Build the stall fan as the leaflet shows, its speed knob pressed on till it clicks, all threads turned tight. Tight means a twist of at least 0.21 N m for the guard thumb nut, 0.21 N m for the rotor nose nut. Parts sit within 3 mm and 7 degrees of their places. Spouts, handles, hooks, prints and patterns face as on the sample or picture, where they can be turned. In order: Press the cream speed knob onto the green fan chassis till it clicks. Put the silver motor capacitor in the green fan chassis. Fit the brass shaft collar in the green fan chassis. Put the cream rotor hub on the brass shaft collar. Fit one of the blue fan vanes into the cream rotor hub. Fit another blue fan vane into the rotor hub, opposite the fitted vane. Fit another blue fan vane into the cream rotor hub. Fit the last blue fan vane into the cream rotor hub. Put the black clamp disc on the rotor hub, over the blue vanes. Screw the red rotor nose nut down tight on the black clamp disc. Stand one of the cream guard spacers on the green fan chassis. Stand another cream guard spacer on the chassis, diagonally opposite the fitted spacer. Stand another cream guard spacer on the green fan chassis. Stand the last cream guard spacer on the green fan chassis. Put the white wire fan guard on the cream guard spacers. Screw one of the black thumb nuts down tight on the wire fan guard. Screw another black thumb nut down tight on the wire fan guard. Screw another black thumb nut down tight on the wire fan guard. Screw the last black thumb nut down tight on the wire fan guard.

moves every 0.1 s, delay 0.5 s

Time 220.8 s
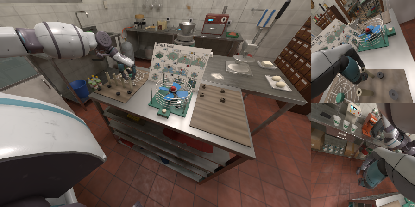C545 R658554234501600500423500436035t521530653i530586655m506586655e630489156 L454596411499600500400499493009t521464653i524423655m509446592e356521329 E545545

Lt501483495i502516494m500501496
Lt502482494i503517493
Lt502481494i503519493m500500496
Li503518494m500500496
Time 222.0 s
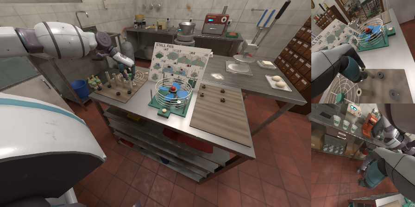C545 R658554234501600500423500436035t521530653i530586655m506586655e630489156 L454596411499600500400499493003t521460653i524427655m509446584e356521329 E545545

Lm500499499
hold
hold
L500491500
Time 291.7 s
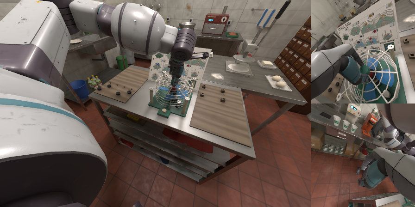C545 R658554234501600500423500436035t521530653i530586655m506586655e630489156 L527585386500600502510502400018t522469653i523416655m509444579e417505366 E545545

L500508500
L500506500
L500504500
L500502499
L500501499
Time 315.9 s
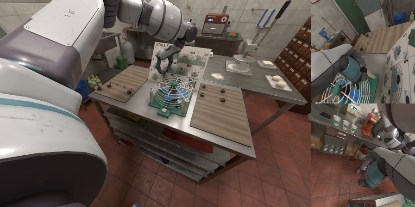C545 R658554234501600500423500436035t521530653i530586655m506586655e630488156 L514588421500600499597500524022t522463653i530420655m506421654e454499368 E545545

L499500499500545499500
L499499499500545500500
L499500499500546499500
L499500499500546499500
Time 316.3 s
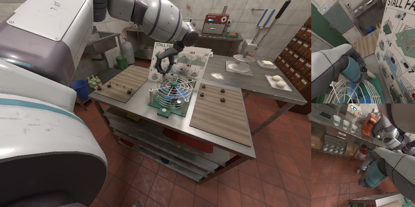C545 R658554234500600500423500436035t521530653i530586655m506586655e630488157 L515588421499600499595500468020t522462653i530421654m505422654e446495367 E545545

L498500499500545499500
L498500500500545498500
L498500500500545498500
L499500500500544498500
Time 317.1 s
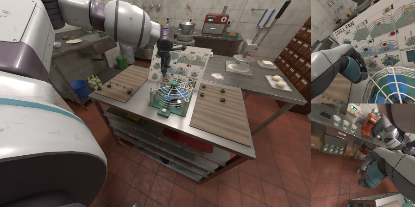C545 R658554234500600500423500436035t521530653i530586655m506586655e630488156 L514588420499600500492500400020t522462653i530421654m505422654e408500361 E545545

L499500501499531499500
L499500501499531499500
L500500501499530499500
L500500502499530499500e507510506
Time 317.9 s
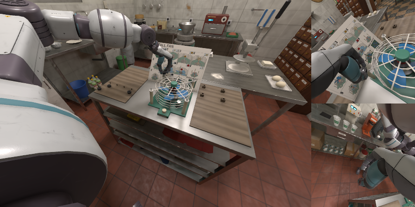C545 R658554234501600500423500436035t521530653i530586655m506586655e630488156 L513588420499600500410499457020t522462653i530421654m505422654e391513357 E545545

L501500502499543500500
L501500502499544500500
L502500502499545501500t500491498i500506499m500503499
L502500501500545501500t500501500i500501500m500501500
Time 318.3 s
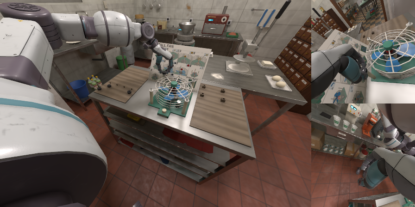C545 R658554234501600500423500436035t521530653i530586655m506586655e630488157 L513588420500600500400500503020t522462653i530421654m505422654e396516360 E545545

L502500501500542501500i500499500m500499500
L502500501499535501500
L501500501499523502500t499500500m500498500
L500500500500510502500t499501500i500500499m500498500
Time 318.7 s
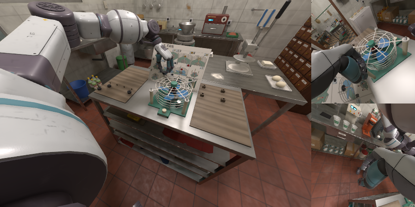C545 R658554234501600500423500436035t521530653i530586655m506586655e630488157 L512588421500600500421500561020t522462653i530421654m505422654e411516367 E545545

L499500499500497501500t500505500i500496500m500495500
L499500499500484501500t500505500i500495500m500495500
L499500500500472500500
L499499500500462500500i499499500
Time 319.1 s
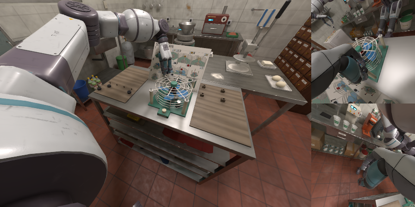C545 R658554234501600500423500436035t521530653i530586655m506586655e630488156 L513588421501600499466501594024t522464653i530418655m505421654e430516371 E545545

L499499499500456500500i499502500
L499499499500454499500i500502500
L499499498500455498500i500501500
L500499498500456498500
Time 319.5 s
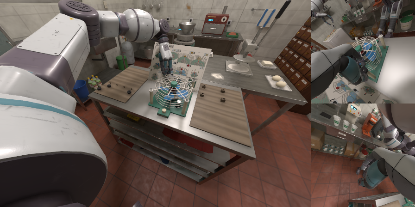C545 R658554234501600500423500436035t521530653i530586655m506586655e630488156 L513588421499600500456500590033t522468653i530414655m505416654e431516371 E545545

L501499499500458498500m501499500
L501499499501462499500
L501499499501465499500e476499488
L501499499501467499500
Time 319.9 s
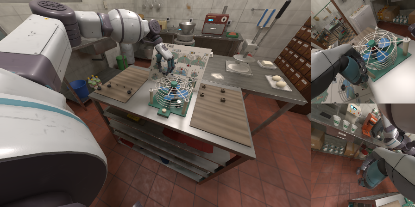C545 R658554234501600500423500436035t521530653i530586655m506586655e630488156 L513588421498600500411498546033t522469653i530415655m505415654e412516367 E545545

L500500500500468499500
L501499500501469499500e493495495
L501500499501470500500
L501500499501469500500
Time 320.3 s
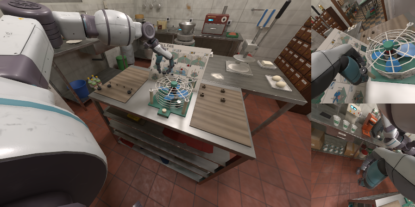C545 R658554234501600500423500436035t521530653i530586655m506586655e630488156 L513588420498600499401498490034t522469653i530415655m506415654e397515361 E545545

L502499500501469500500e507493502
L502500500501467500500
L501501500500464500500
L501500501500461501500
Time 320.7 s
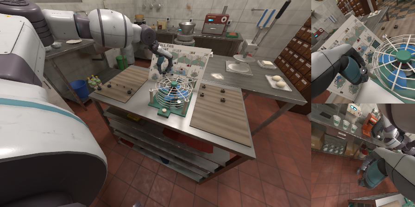C545 R658554234501600500423500436035t521530653i530586655m506586655e630488156 L514588420499600499416499446034t522469653i530415655m506414654e392513357 E545545

L501499501500458501500e537477510
L501499501501455501500
L500500501501454502500
L501500501500455502500
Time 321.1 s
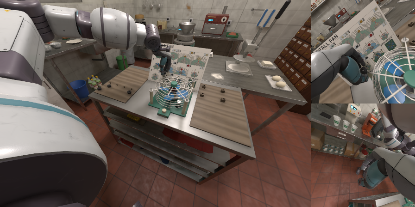C545 R658554234501600500423500436035t521530653i530586655m506586655e630488157 L514588421500600500450500413034t522469653i530415655m506414654e394510358 E545545

L501500500500455502500
L500500500500454502500
L500500501500454502500
L501500501499455501500
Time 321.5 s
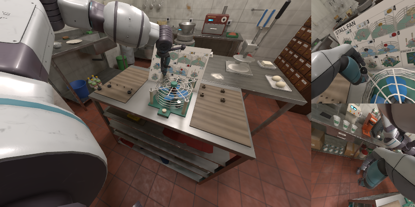C545 R658554234501600500423500436035t521530653i530586655m506586655e630488157 L515588421501600500510500401034t522469653i530415655m506414654e407501361 E545545

L501500500499455501500
L500500500499454501500e538510506
L500500500499454501500
L500501500499458501500t500497500i500503500m500503500
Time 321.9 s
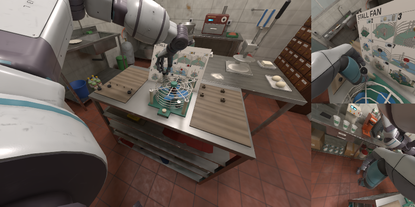C545 R658554234501600500423500436035t521530653i530586655m506586655e630488157 L514588421501600500569500428034t522469653i530415655m506414654e429494365 E545545

L500500500499465501500t500495500i500505500m500505500
L500500499499476501500
L500499499499489500500t500496500i500505500m500505500
L500500499499497500500t500496500i500505500m500505500
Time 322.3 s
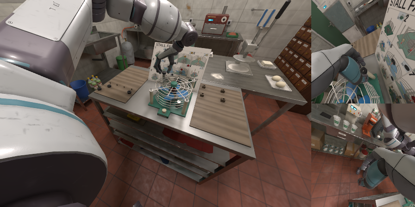C545 R658554234501600500423500436035t521530653i530586655m506586655e630488157 L514588421501600500599499486034t522469653i530415655m506414654e445495367 E545545

Lt500501500i500499500m500505500
Li500499500m500505500
L501500500500505500500t500496499i500504499m500501499
L501500500500516500500t500489497i500509498m500502498
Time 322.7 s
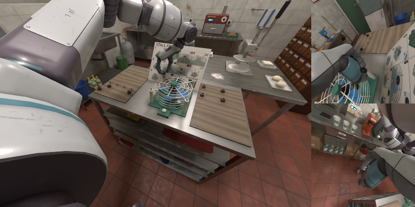C545 R658554234501600500423500436035t521530653i530586655m506586655e630488156 L514588421499600500595501530025t522465653i530419655m506419654e454499368 E545545

L501500500500527500500t501485496i500511497m500504498e487494498
L501500500500537500500
L500499500500543500500t501486497i499512497
L500499499500545500500t501484496m500505498
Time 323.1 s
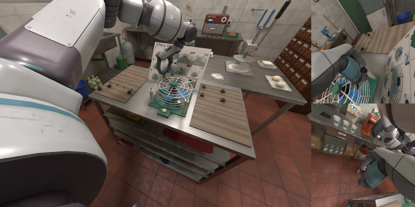C545 R658554234501600500423500436035t521530653i530586655m506586655e630488157 L514588421499600499595501530024t522465653i530419655m506424655e454499368 E545545

L500500499500545499500i499512497
L500500499500545499500t500483495i500512496
L500500499501545499500m501505498
L500500500501545499500e449508494
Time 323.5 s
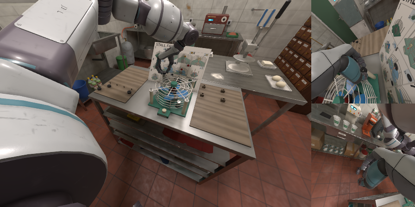C545 R658554234501600500423500436035t521530653i530586655m506586655e630488156 L514588421499600499599501487019t522462653i530422655m506424654e450497367 E545545

L500500500500545499500
L500500500499545499500
L500500500499545498500
L500500500500545498500
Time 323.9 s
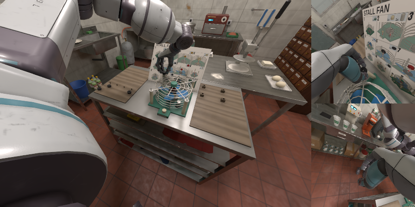C545 R658554234500600500423500436035t521530653i530586655m506586655e630488157 L515588421499600499570500428019t522462653i530422655m505424654e435493365 E545545

L499500500500543498500
L499500500500540498500
L500500500499538498500
L500500500499535499500
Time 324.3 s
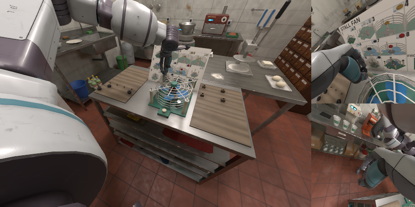C545 R658554234501600500423500436035t521530653i530586655m506586655e630488156 L515588421498600500511500401019t522462653i531422655m506424654e415497363 E545545

L500500500499532499500
L500500501499531499500
L500500501500531499500
L500500500500530499500
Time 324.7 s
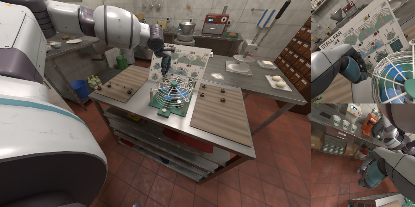C545 R658554234501600500423500436035t521530653i530586655m506586655e630488156 L514588420499600501451500413019t521462653i531423654m506424654e398507359 E545545

L501500500499530499500
L501500500499532500500
L501500500499533500500
L501500501499535500500
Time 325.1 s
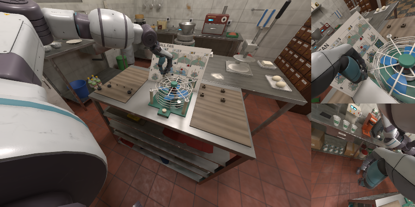C545 R658554234501600500423500436035t521530653i530586655m506586655e630488157 L514588420499600500416499445019t522462653i531423654m506424654e392512357 E545545

L500500501499539500500
L500500500499543501500
L501500500499545501500
L501500501499545501500t500490497i499507498m500503499
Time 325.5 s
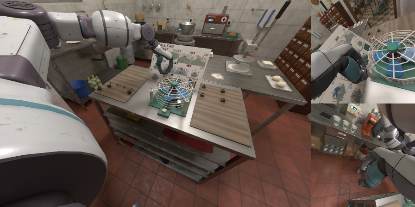C545 R658554234501600500423500436035t521530653i530586655m506586655e630488156 L514588420499600500401499488019t522463653i531423654m506424654e394515359 E545545

L501499501500545501500t500498500i500501500m500501500
L501499500500543501500t500501500i500500499m500499500
L501500500499536502500t499501500i500500499
L501500500499526502500t499501500m500499500
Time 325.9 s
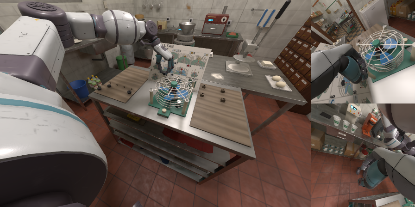C545 R658554234501600500423500436035t521530653i530586655m506586655e630488156 L513588420500600500411500545019t522462653i531423654m506424654e406516365 E545545

L500500500500514502500t499501500i500499500m500498500
L499500499500500502500t499503500i500497501m500496500
L499500499500486502500t498506499i499494500m500493500
L499500499500474501500i499495500m500494500
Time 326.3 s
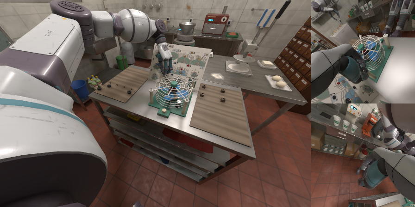C545 R658554234501600500423500436035t521530653i530586655m506586655e630488156 L513588421501600500454501589022t524464653i531421654m506423654e425516370 E545545

L499500499500464500500t499502500m500496500
L499500499500457500500m500498500
L499499499500455499500t500499500i500501500
L499499499500455499500t500499500
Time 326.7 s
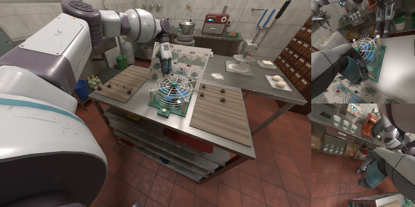C545 R658554234501600500423500436035t521530653i530586655m506586655e630488157 L513588421500600499466500594027t523467653i531418655m506420654e433516372 E545545

L500500499500455499500
L501500499500457498500
L501500499500461498500e467504486
L500500499500465499500
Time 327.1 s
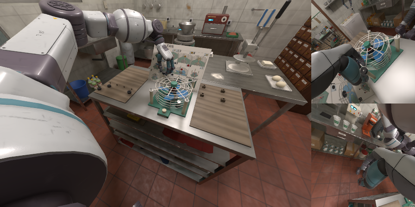C545 R658554234501600500423500436035t521530653i530586655m506586655e630488156 L513588420498600500422499563035t522470653i530414654m506415654e418515369 E545545

L500500499501467500500
L501500499501468500500
L501499499501469499500e490494493
L500500499501470500500
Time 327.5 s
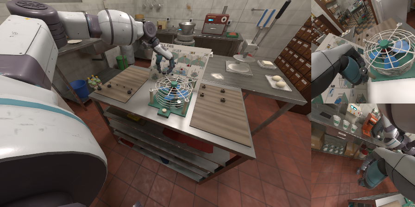C545 R658554234501600500423500436035t521530653i530586655m506586655e630488157 L514588420499600499400499505034t522470653i530415654m506415654e400515362 E545545

L500501500500469500500
L501499500500469500500e505493501
L501500500501467501500
L501501500501464501500e517489506
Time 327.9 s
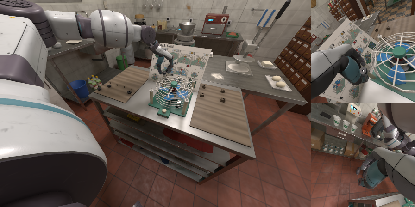C545 R658554234501600500423500436035t521530653i530586655m506586655e630488157 L514588420499600499409499458034t522469653i530415654m506415654e393514358 E545545

L501500501501462501500
L501500501500459501500
L501500501501456501500
L501500501501454502500
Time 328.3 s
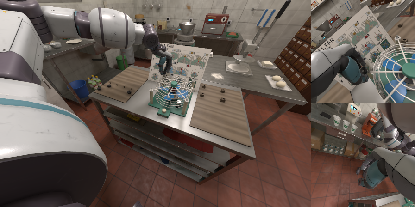C545 R658554234501600500423500436035t521530653i530586655m506586655e630488157 L514588420500600499437499422034t522469653i530415654m506415654e393511357 E545545

L500500501500454502500
L500499501500454502500
L500500501500454502500
L500500500500455502500
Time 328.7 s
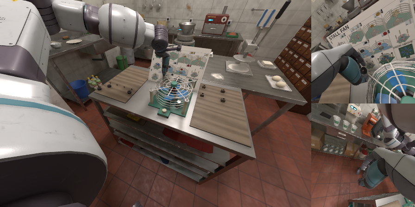C545 R658554234501600500423500436035t521530653i530586655m506586655e630488157 L515588421501600499490499401034t522469653i530415654m506415654e402504360 E545545

L500500500500455502500
L500500501500454502500e543505506
L500500501499454501500
L500501500499455501500
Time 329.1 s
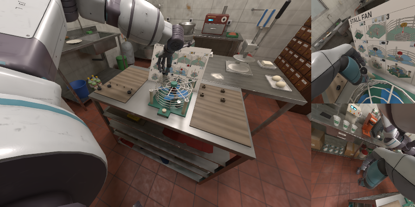C545 R658554234501600500423500436035t521530653i530586655m506586655e630488157 L515588421501600500553499415034t522469653i530415654m506415654e422495364 E545545

L500500500499457501500t500498500i500502500m500502500
L500500499499463501500t500496500i500504500m500505500
L500499499499473501500t500496500i500505500
L500500500499486501500t499496500i500505500m500505500
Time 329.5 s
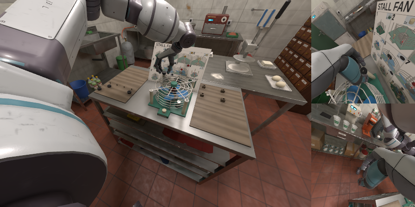C545 R658554234501600500423500436035t521530653i530586655m506586655e630488157 L514588421501600500594500466034t522469653i530415654m506415654e441494366 E545545

L500500500t499496500i500505500m500505500
Li500499500m500505500
Lt500499500i500501500m500500499
L501500500500503500500t501492498i500506498m500501499
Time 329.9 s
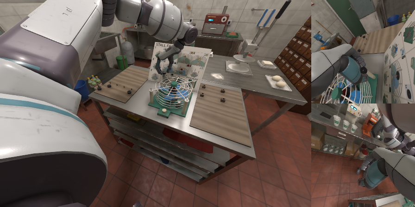C545 R658554234501600500423500436035t521530653i530586655m506586655e630488156 L514588421500600500597500523029t522467653i530418655m506418654e452498368 E545545

L501500500500513500500t501488496i499510497m500503498
L500500499500525500500t501489497i499508498e487494498
L500500499500536500500i500509498m500505499
L500499499500542500500t500488497i500510497
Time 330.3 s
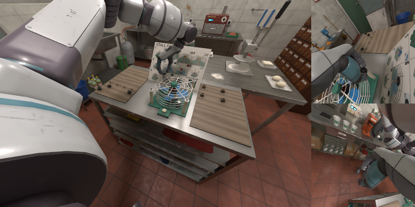C545 R658554234501600500423500436035t521530653i530586655m506586655e630488157 L514588421499600499595501530023t521465653i530420655m506422655e455499368 E545545

L500499499500545499500t500486497i500511497m501505499
L500500499500545499500t500484496i499512497m501505498
L500500499500545499500
L500500499501545499500t501484495e453502495
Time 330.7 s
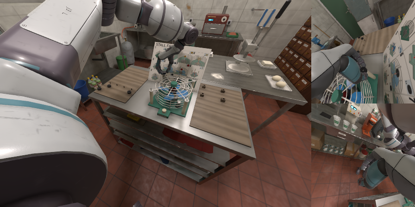C545 R658554234501600500423500436035t521530653i530586655m506586655e630488156 L514588421499600499600501506021t522463653i530421654m505422654e452498368 E545545

L500500499501546499500i500511496
L500501499500546499500
L500501499500545499500
L499500499500545499500
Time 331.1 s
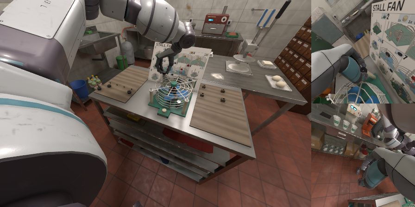C545 R658554234501600500423500436035t521530653i530586655m506586655e630488156 L515588421499600499583500444020t522463653i530422655m506422654e441493366 E545545

L499500499500545499500
L499500499499545498500e452530490
L499500500499542498500
L499500500500539498500e471518491
